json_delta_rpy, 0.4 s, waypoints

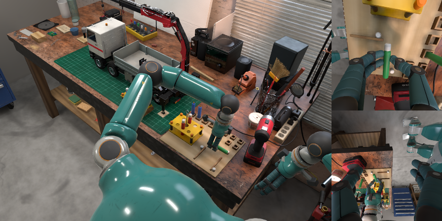R 360 -191 990, 4 33 -94, -99 12 0, 110, tips 0 -64 146, 12 63 147, -12 63 147. L 475 48 871, 0 8 -100, 100 -3 0, 11, tips 0 14 145, 12 -14 147, -12 -14 147. Base. Camera -227 -184 1735, 60 41 -69, 57 -82 0

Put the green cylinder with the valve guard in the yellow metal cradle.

{"right": {"position": {"x": 0.3, "y": -0.5, "z": 0.0}, "thumb": {"thumb_x": 0.0, "thumb_y": -0.2, "thumb_z": -0.1}, "index": {"index_x": 0.0, "index_y": -0.4, "index_z": 0.4}, "middle": {"middle_x": 0.0, "middle_y": -0.4, "middle_z": 0.4}}, "left": {"position": {"x": 2.4, "y": -1.0, "z": 17.1}, "rotation": {"roll": 14.9, "pitch": -0.8, "yaw": -10.3}, "grip": 0.00, "thumb": {"thumb_x": 0.0, "thumb_y": -6.6, "thumb_z": -2.4}, "index": {"index_x": 0.0, "index_y": 5.1, "index_z": -1.9}, "middle": {"middle_x": 0.0, "middle_y": 5.0, "middle_z": -1.6}}}
